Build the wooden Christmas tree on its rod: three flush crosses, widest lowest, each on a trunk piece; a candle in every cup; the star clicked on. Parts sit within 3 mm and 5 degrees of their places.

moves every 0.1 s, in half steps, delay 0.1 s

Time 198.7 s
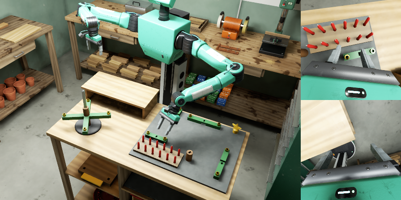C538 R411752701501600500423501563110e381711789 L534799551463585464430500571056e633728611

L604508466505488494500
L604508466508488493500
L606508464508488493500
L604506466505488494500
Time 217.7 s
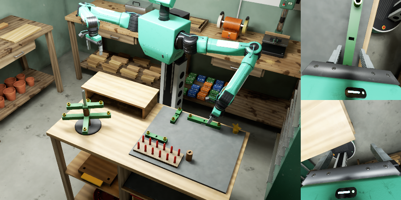C538 R411752701501600500423501563110e381711788 L605817599472595514542499591052e668720657

L502532501499500502500
L500524503e498508490
L500512503e498508493
Le498506496
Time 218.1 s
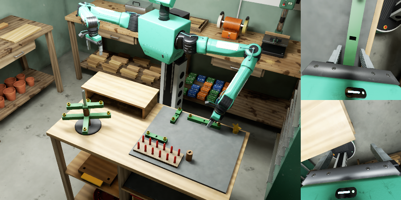C538 R411752701501600500423501563110e381710788 L605823599471595513542500591052e667721655

hold
L500496503
hold
hold
L500498503500500500460
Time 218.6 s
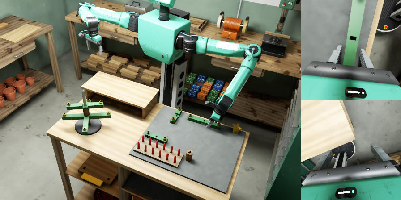C538 R411752701501600500423501563110e381711788 L605823599471595513542500591052e668721655

L500498503500500500460
L500498503500500500460
hold
L499486502
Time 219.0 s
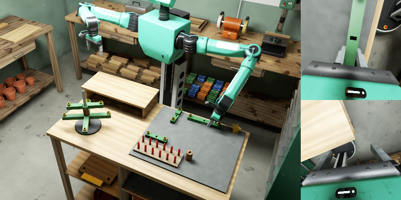C538 R411752700501600500423501563110e381711788 L605823599471595513542500591029e668721655

L499466502
L500444503
L500430503
L500424503
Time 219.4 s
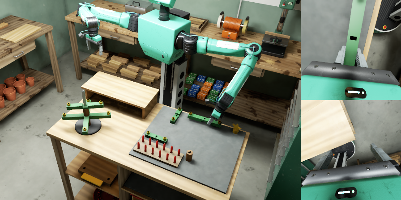C538 R411752700501600500423501563110e381711788 L605813599471595513542500591029e669720660

L499422502e509500527
L500424503
L499424502
L500432503
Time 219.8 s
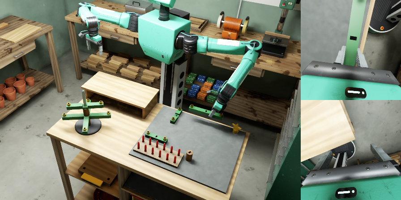C538 R411752700501600500423501563110e381711788 L605796599471595513542500591029e671719666

L500446503
L500466503
L500484503
hold
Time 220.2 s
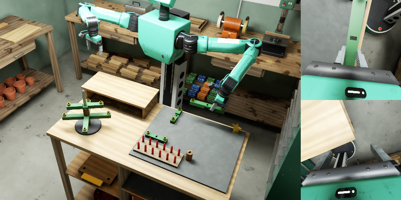C538 R411752701501600500423501563110e381711788 L605789599471595513542500591029e671718668

L499498502
hold
hold
B500500499
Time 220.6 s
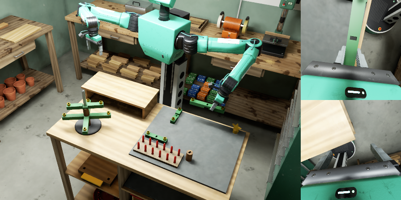C538 R411752700501600500423501563110e381711788 L605789599471595513542500591029e671718667

B500500489
B500500472
B500500459
B500500458
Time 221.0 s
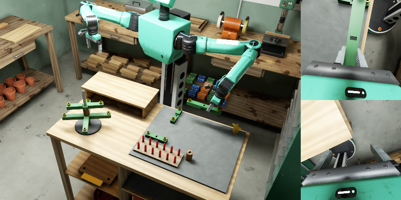C538 R408752712501600500429501570110e385711800 L592789593473595516550500587029e665718658

B500500468
hold
hold
hold
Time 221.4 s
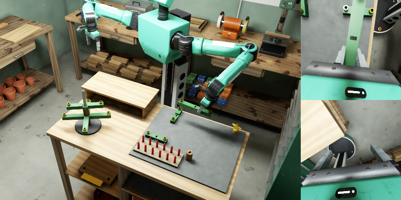C538 R406752717501600500431501573110e388711808 L586789591473595517553500585029e660718651

hold
hold
L498494503
L489476504500496500500
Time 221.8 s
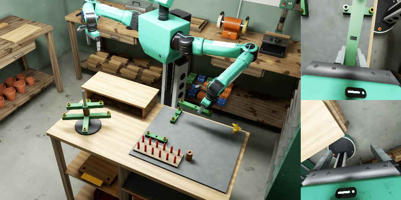C538 R406752717501600500431501573110e388711808 L585788591473595517553500585029e660718651

L473458504500490500500
L441458504500480500500
L409470504500470500500
L395476506502464501500
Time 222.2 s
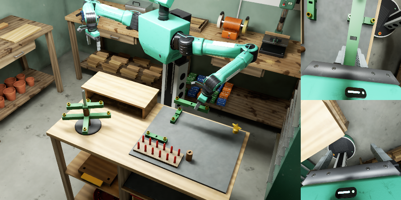C538 R406752717501600500431501573110e388711808 L570780592471595512537500593029e658718646

L393476506502464501500e470518438
L395476506500464500500
L395474506499464502500
L397476507500464503500
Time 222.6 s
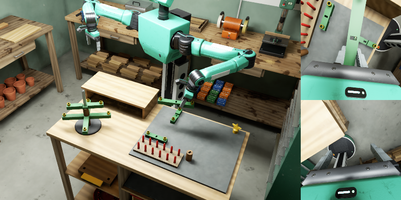C538 R406752717501600500431501573110e388710808 L547776592469595503510500599029e650721631

L395474506502464501500
L395476506500464500500
L395476506499464502500
L397476507499464502500
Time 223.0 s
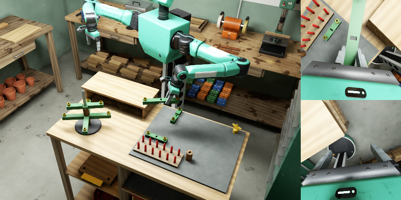C538 R406752717501600500431501573110e388710808 L524771593469595495483500599029e635725614

L398474506500464500500
L398474506500464500500
L397476504500464500500
L397476507500464500500
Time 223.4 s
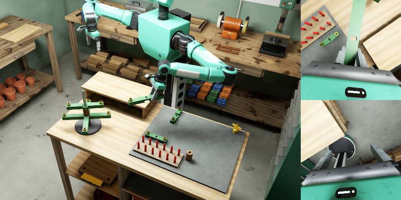C538 R406752717501600500431501573110e388710808 L501766593472595487457500590029e611730598

L398476506499464502500
L398474506499464502500
L400476507500464500500
L398476506499464502500e370490480
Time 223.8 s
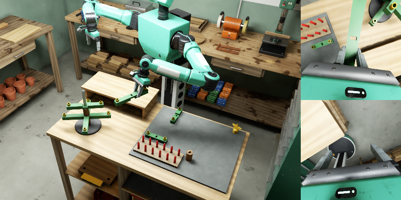C538 R406752717501600500431501573110e388710808 L479761594477595480434500575029e583731589

L398476506499464502500e376486488
L400474507499464502500
L400474507500464500500
L401474505499466502500
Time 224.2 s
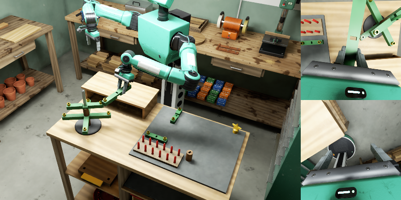C538 R406752717501600500431501573110e388711808 L456756595484595474416500554029e556728589

L401476505499466502500
L401476505499464502500
L401476505499464502500
L399476504497464500500
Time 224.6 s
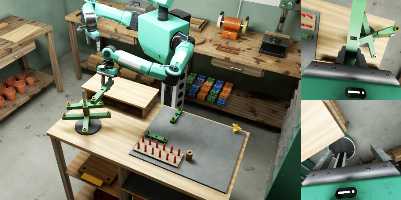C538 R406752717501600500431501573110e388711808 L436752596490595471405500532029e530723595

L401476505499464502500
L401476505499466502500
L402476504499466502500
L409478504499468502500
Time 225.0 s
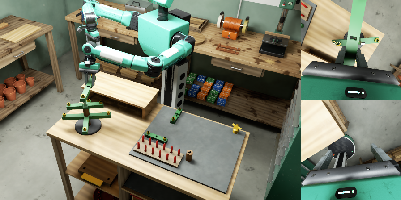C538 R406753718501600500431501573110e388711809 L411747597500595470400501502029e505717611

L419480502499470502500
L443496501499478502500
L469518501499488502500
L490526497
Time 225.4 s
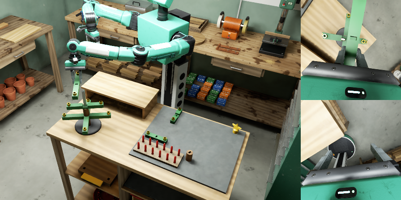C538 R406753718501600500431501573110e388711808 L400747598504595470401501488029e489713628

L502514494499498502500
hold
hold
hold
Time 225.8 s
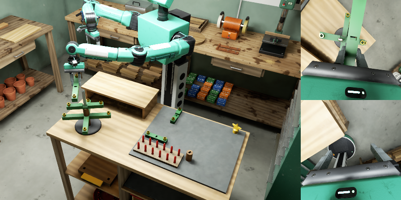C538 R406752718501600500431501573110e388711808 L399749597504595469401500488029e488714629

hold
hold
L508498499
L510498500
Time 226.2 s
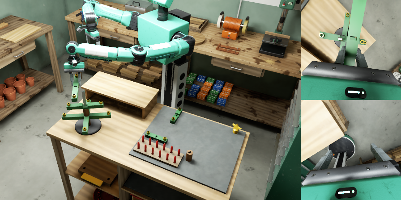C538 R406753718501600500431501573110e388711808 L400749597504595469401500488029e488714628

hold
hold
L506498502
L524500509
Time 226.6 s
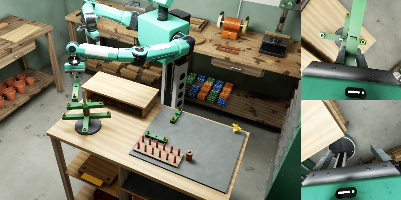C538 R406752718501600500431501573110e388711808 L400749598504595469401500488029e489715628

L540504514497500500500
L546512513
L538520513
L522528510
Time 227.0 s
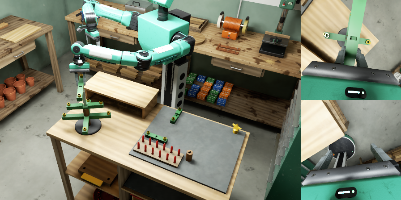C538 R406752717501600500431501573110e388711808 L408753600504595468401500488029e497718617

L509530505
L503528502
L503522500
L504510501500500500500
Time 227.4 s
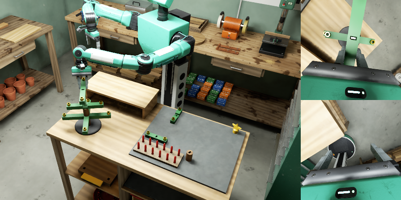C538 R406753718501600500431501573110e388711809 L408759601504595468401500488029e498722616

hold
L504496501
hold
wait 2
L504522501
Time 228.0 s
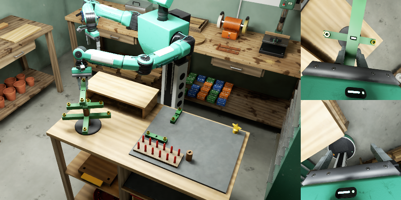C538 R406752718501600500431501573110e388711808 L408760601504595468401500488029e498722616

L504550501
L504568501
L504572501
L504568501
